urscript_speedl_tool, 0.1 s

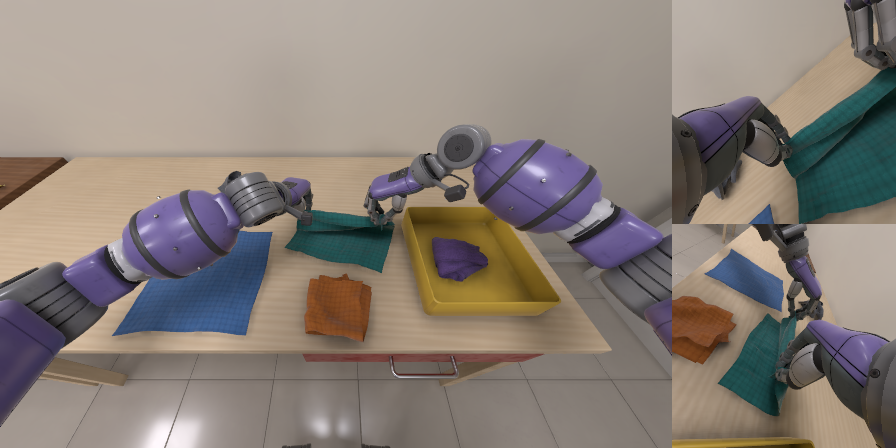R 107 383 359, 0 100 0, -95 0 31, 0, tips 16 42 123, 21 55 125, 4 56 125, -12 51 121. L -80 405 408, 5 97 23, -23 23 -94, 0, tips 16 -42 122, 21 -57 125, 4 -57 124, -13 -53 121. Base. Head 0 48. Camera 1293, 0 74 67, 100 0 0

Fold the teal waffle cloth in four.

speedl(in_tool([-0.040, 0.008, -0.031, 0.00, 0.00, 0.00]), a=5) # right
rq_move(255) # right
set_thumb([0.000, 0.000, 0.000]) # right
set_index([0.000, 0.000, 0.000]) # right
set_middle([0.000, 0.000, 0.000]) # right
set_ring([0.000, 0.000, 0.000]) # right
speedl(in_tool([-0.014, -0.047, -0.021, 0.14, 0.02, 0.04]), a=5) # left
rq_move(254) # left
set_thumb([0.000, 0.000, 0.000]) # left
set_index([0.000, 0.000, 0.000]) # left
set_middle([0.000, 0.000, 0.000]) # left
set_ring([0.000, 0.000, 0.000]) # left
set_base([0.000, 0.000, 0.00])
set_head([0.00, 0.00])
